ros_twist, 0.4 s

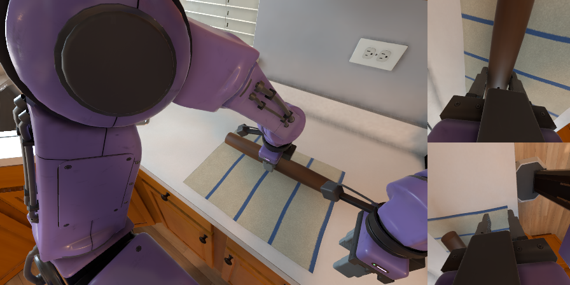R 343 -95 104, 0 0 -100, -100 -1 0, 40. L 507 123 71, 35 1 -94, -94 -1 -35, 48. Base. Camera 114 49 509, 56 43 -71, 61 -79 0

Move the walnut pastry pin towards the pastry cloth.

right_twist: {linear: {x: 0.000, y: 0.000, z: 0.000}, angular: {x: 0.00, y: 0.00, z: 0.00}}
right_gripper: {position: 0.040}
left_twist: {linear: {x: -0.080, y: 0.000, z: -0.084}, angular: {x: 0.00, y: 0.00, z: -0.01}}
left_gripper: {position: 0.025}
cmd_vel: {linear: {x: 0.000, y: 0.000}, angular: {z: 0.000}}
